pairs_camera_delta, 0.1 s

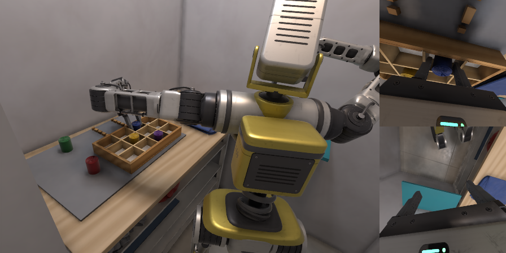R 391 -120 804, -7 86 51, -99 -11 5, 110. L -270 -5 991, 28 91 30, 52 -41 75, 52. Base. Camera 582, 7 -86 -51

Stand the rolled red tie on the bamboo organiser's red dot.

L: position x=+1 y=-15 z=-10
